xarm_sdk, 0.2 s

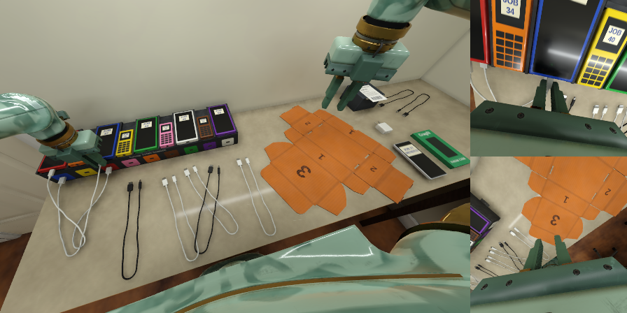R 408 -328 1032, 0 0 -100, -50 -87 0, 24. L 552 327 837, 3 0 -100, -1 -100 0, 11. Base. Camera 175 -20 1266, 54 -16 -83, -28 -96 0
right.set_servo_cartesian([407.8, -328.3, 1032.4, -179.9, 0.1, -29.8])
right.set_gripper_position(188)
left.set_servo_cartesian([552.4, 326.8, 837.4, 179.9, -1.9, -0.6])
left.set_gripper_position(83)
base.move(0.0, 0.0, 0.0)

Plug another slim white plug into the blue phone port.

right.set_servo_cartesian([407.5, -328.5, 1032.4, -179.8, 0.1, -29.8])
left.set_servo_cartesian([552.8, 326.8, 837.8, 179.9, -2.0, -0.6])
left.set_gripper_position(199)
